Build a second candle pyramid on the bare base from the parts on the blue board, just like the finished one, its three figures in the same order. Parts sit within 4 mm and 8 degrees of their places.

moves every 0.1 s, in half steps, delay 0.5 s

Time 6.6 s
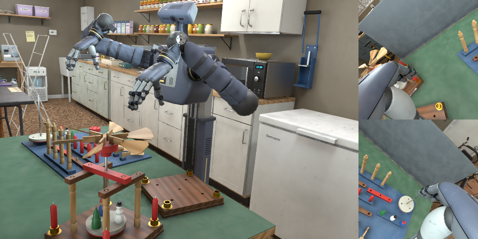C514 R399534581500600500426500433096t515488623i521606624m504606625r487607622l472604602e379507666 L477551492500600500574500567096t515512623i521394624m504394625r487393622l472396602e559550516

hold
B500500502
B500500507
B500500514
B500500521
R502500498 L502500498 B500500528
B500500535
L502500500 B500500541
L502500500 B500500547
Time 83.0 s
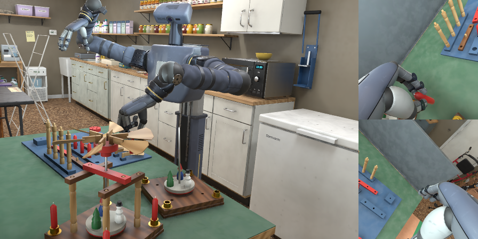C514 R383515603500600500436500424096t515488623i521606624m504606625r487607622l472604602e367507685 L473572467498600499596502527005t515465624i524446626m506444625r490458557l479459552e555533526

L545570450498470500500
L524562472498484500500
L508546491
L500524500
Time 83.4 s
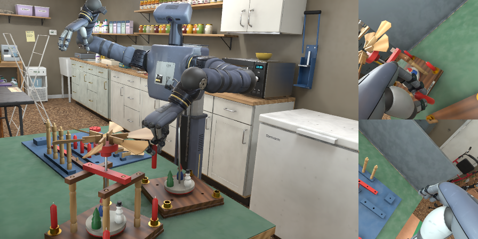C514 R383515603500600500436500424096t515488623i521606624m504606625r487607622l472604602e367507685 L492578448499600498578502562005t515465624i524445626m506444625r490457556l478458551e558533527

L500508502498500500500
hold
hold
hold
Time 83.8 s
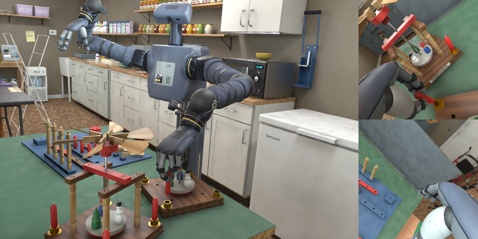C514 R383515603500600500436500424096t515488623i521606624m504606625r487607622l472604602e367507685 L498591440499600497569503573005t515465624i524445626m506444625r490457556l478458551e556538527

hold
L498500502
hold
hold
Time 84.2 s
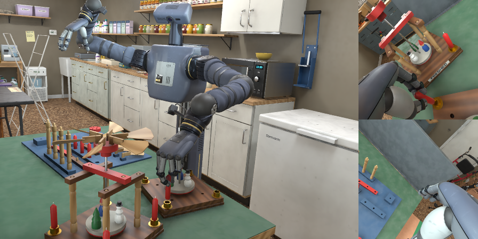C514 R383515603500600500436500424096t515488623i521606624m504606625r487607622l472604602e367507685 L498592441499600496569503573005t515465624i524445626m506444625r490457556l478458551e557539527

L498498500
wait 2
L500500500502500500500
L502502500504500501500
L502504500
L502508500502500502500
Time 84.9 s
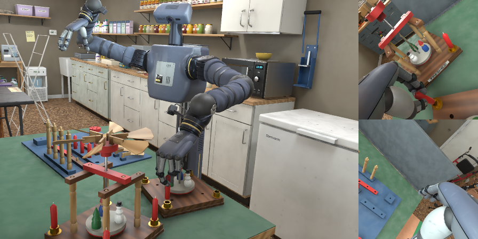C514 R383515603500600500436500424096t515488623i521606624m504606625r487607622l472604602e367507685 L498592441499600497569503573005t515465624i524445626m506444625r490457556l478458551e556539527

L500510500
L500510500500500500500
L500510500
L500510500
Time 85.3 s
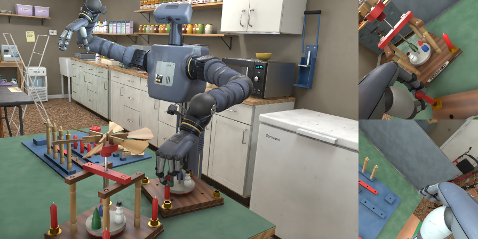C514 R383515603500600500436500424096t515488623i521606624m504606625r487607622l472604602e367507685 L498592441499600498569502573005t515465624i524445626m506444625r490457556l478458551e556539526

L500510500
L500510500
L500510500
L500510500
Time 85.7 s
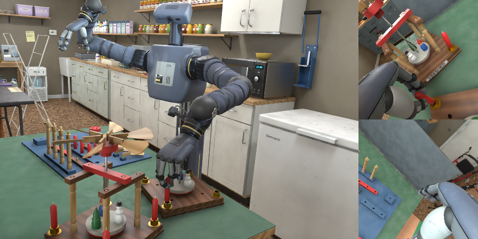C514 R383515603500600500436500424096t515488623i521606624m504606625r487607622l472604602e367507685 L498594441498600499569502573005t515465624i524445626m506444625r490457556l478458551e555540526

L500508500
hold
hold
Lt500492498i499505499
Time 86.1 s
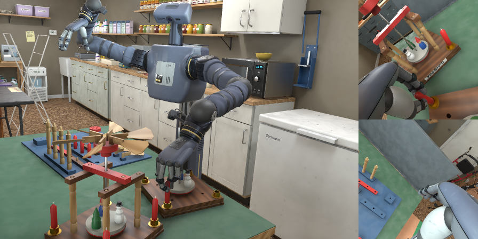C514 R383515603500600500436500424096t515488623i521606624m504606625r487607622l472604602e367507685 L498596441498600499569502573005t515465624i524445626m506444625r490457556l478458551e555541527

Lt500497499i500502499m500501499
Lt500501500i500499500m500499500
Lt500502500i500497500m500498500
Lt500503500i500496500m500497500
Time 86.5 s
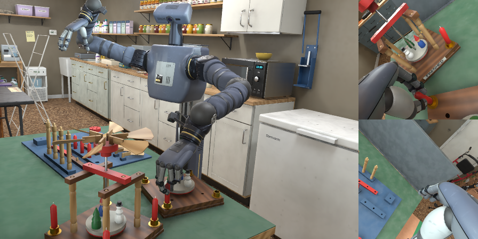C514 R383515603500600500436500424096t515488623i521606624m504606625r487607622l472604602e367507685 L498598441498600499569502573005t515465624i524445626m506444625r490457556l478458551e555541527

Lt500504500i500496500m500496500
Lt500509500i499489500m500490500r500502503l501502502
Lt500505500m500492500r500503504l501503503
Li499493499r500501505l500501504
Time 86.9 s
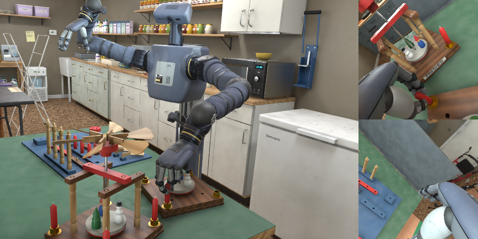C514 R383515603500600500436500424096t515488623i521606624m504606625r487607622l472604602e367507685 L498598441498600499569502573008t515467625i524444626m506443625r490457556l478458551e555541527

Lr500501503l500501503
Lr500500502
Lr500500502l500500502
L500496500r500500502l500500502
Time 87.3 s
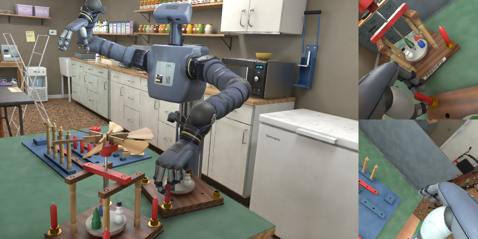C514 R383515603500600500436500424096t515488623i521606624m504606625r487607622l472604602e367507685 L498598441498600499569502573024t515474625i524435626m506434625r490459558l479460553e555541527

L502480500r500500502
L502462502r500500502l501500502e508480500
L499446504r500500502e510470500
L494434511t500501500m500499500r500500502l501500502
L473428531
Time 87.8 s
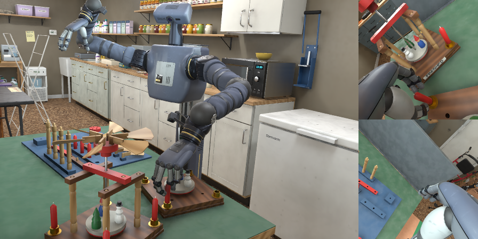C514 R383515603500600500436500424096t515488623i521606624m504606625r487607622l472604602e367507685 L498598441498600499569502573026t515474625i523432625m506433625r490459562l478461556e555541527

L452430553500502500500t500502500i500499500m500499500l500500501
L434440572t500501500
L421454584502502498500t500501500m500499500
L414468588502504498500
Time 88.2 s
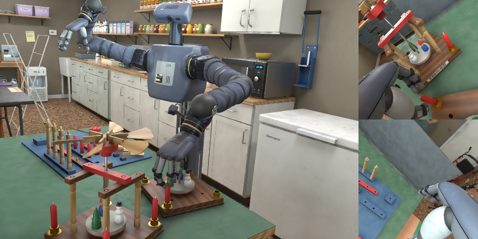C514 R383515603500600500436500424096t515488623i521606624m504606625r487607622l472604602e367507685 L498588441498600498569503573026t515474625i523432625m506433625r490459565l479461559e557536527

L412480590e487484493
L411490592
L411500594502502500500
L411504592502504500500
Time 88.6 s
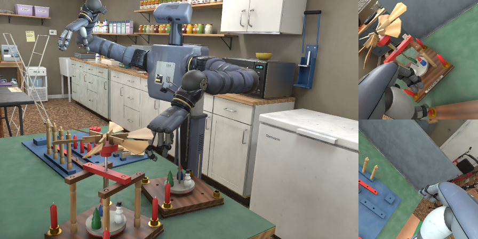C514 R383515603500600500436500424096t515488623i521606624m504606625r487607622l472604602e367507685 L486574454498600498569503572028t515475625i523432625m506432625r490459566l479461560e561531528

L411502592502504498500
L411504592e442496486
L411506592500502500500e435494486
L411512592500504500500e427498489
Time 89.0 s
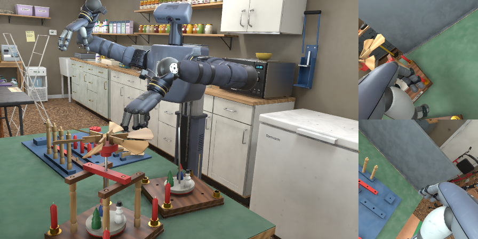C514 R383515603500600500436500424096t515488623i521606624m504606625r487607622l472604602e367507685 L467571474499600499570502571029t515475625i523431625m507431625r490459566l479461560e557529526

L414522590
L416534589
L421548584500502498500
L434562570
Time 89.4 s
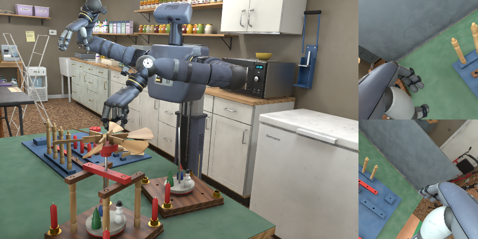C514 R383515603500600500436500424096t515488623i521606624m504606625r487607622l472604602e367507685 L448572495499600500572501569029t515475625i523431625m507431625r490459566l479461560e544529523

L448568552500502500500e445530509
L472560529e472526506
L492546511e489520504
L502524500
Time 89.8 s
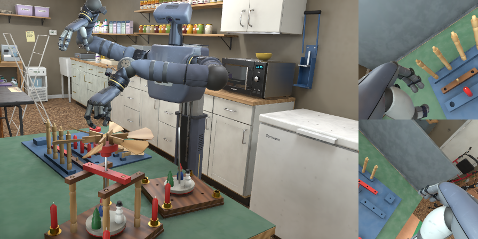C514 R383515603500600500436500424096t515488623i521606624m504606625r487607622l472604602e367507685 L429577515500600500573501568029t515475625i523431625m507431625r490459566l479461560e525532523

L502508500
hold
hold
L500516500
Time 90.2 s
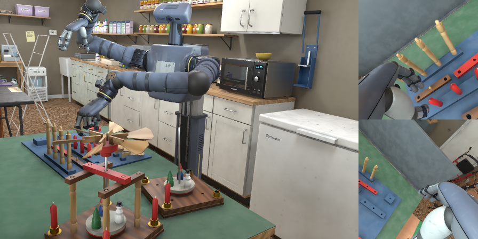C514 R383515603500600500436500424096t515488623i521606624m504606625r487607622l472604602e367507685 L419591525500600500574500567029t515475625i523431625m507431625r490459566l479461560e517538525

L500534498
L500542498
L500536500t500495500i500503500m500504500
L502520502t500494500i500504500m500505500
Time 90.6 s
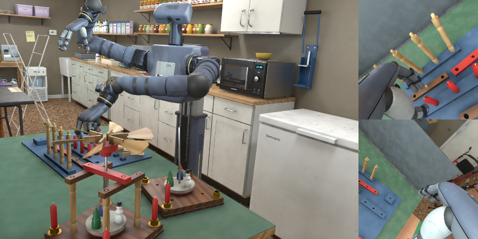C514 R383515603500600500436500424096t515488623i521606624m504606625r487607622l472604602e367507685 L420593525500600500574500567029t515475625i523431625m507431625r490459566l479461560e517539525

Lm500505500
L500500500t500495500i500504500m500505500
Lt500495500i500504500m500505500
Lt500495500i500504500m500505500
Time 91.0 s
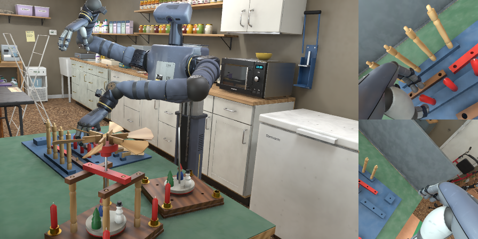C514 R383515603500600500436500424096t515488623i521606624m504606625r487607622l472604602e367507685 L419600524500600500574500567029t515475625i523431625m507431625r490459566l479461560e517543525

Lt500495500i500504500m500505500
Lt500495500i500504500m500505500
Lt500500499i500504500m500501499
Lt500500499i500504500m500500499
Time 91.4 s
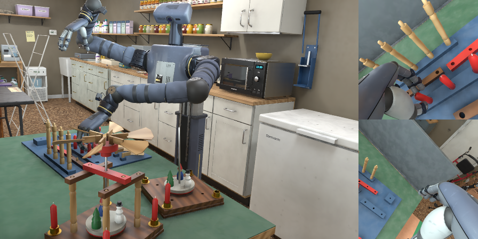C514 R383515603500600500436500424096t515488623i521606624m504606625r487607622l472604602e367507685 L419602525500600500574500567017t515469625i523436625m506437625r490459566l479461560e517543525

Li500505500
Li500505500
Lt501496499i500501499m500502499
Lt501491498i499501499m499504499r500500498l500500498
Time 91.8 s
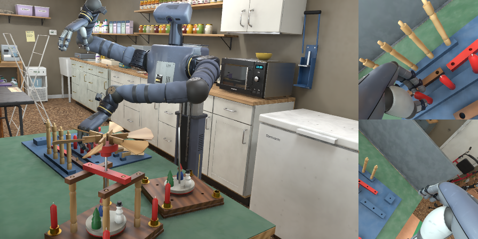C514 R383515603500600500436500424096t515488623i521606624m504606625r487607622l472604602e367507685 L419602525500600500574500567008t515465625i523441625m507441626r490459566l479461560e517543525

L502498500t501494498i500499499m500502499r500500497
L500488500i499501499m500502499l501500497
L500472498t500495499i499503499m500503499r500500497
L505454497t500495499r500500497l501499498
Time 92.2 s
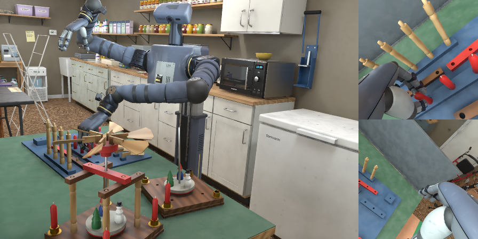C514 R383515603500600500436500424096t515488623i521606624m504606625r487607622l472604602e367507685 L419602525500600500574500567008t515466624i524445626m507441625r490459566l479461560e517543525

L514438493l500500498e514462493
L539430478500498500500r500500497l500500498
L567430461500494500500l500500498
L589440447500494500500t501494498m500504498r500499498l500499498
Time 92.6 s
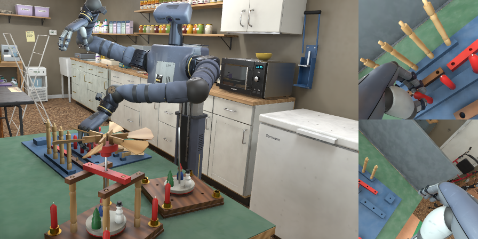C514 R383515603500600500436500424096t515488623i521606624m504606625r487607622l472604602e367507685 L419600525500600500574500567007t515464624i523444625m507441625r490460563l479461557e517542525

L603452440500494500500t501493498r500499498
Re500500500 L609466439t501492498i500503499m500505498l500499498e611480509
L610474441t500491497i500504498r500499498e611480515
L612482444t500493498i500503499m500504499
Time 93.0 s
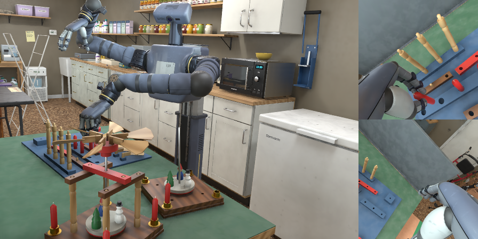C514 R383515603500600500436500424096t515488623i521606624m504606625r487607622l472604602e367507685 L426587521500600499573500568006t515464624i523444625m506441625r490460560l479461555e526534523

L616486445500498500500t500495498i499502499m500503498r499499499l500499499
L617488449498494500500l500499500
L620492452498490500500r500499500
L620490454500486500500
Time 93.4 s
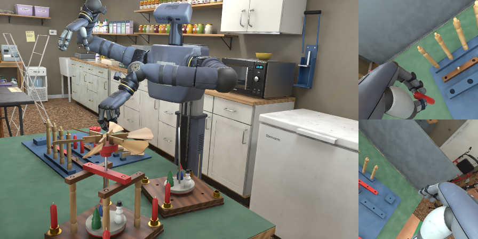C514 R383515603500600500436500424096t515488623i521606624m504606625r487607622l472604602e367507685 L448577508500600499571501571006t515464624i523444625m507442625r490459558l478459552e550530524

L620488456500482500500
L618492453500480500500
L617496449500484500500
L612506442498492498500
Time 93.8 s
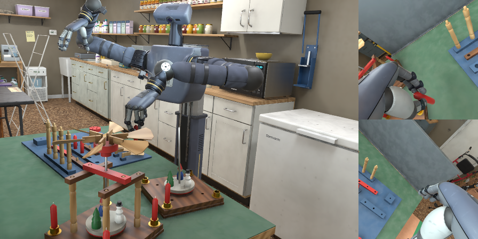C514 R383515603500600500436500424096t515488623i521606624m504606625r487607622l472604602e367507685 L474574496499600498568502573006t515464624i523444625m507441625r490458556l478458552e573530533

L608516435
L601530427500508500500t500493499m499504499
L593544426500516500500t501492498i500503499
L575556434498520500500m499505498
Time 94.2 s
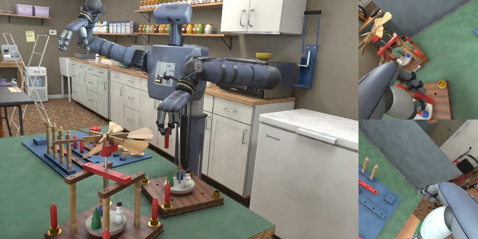C514 R383515603500600500436500424096t515488623i521606624m504606625r487607622l472604602e367507685 L500572485499600498558502581006t515464624i523444625m507441625r490457557l478458552e588530544

L556564448498518500500t501492497l500500499
L531560470498512500500i499504499m500506498r499500499
L511546488
L502524500
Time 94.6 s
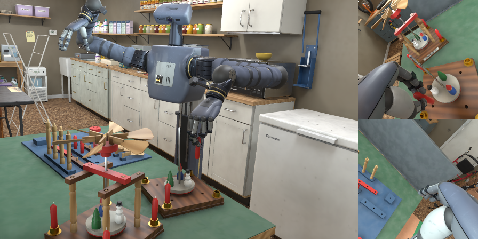C514 R383515603500600500436500424096t515488623i521606624m504606625r487607622l472604602e367507685 L524577470499600498560502580006t515464624i523444625m506441625r490457557l478458552e593530549

L500506502t500495499i500502500m500504499
Lr500500501l501500501
Lm500504498
Lt500494498
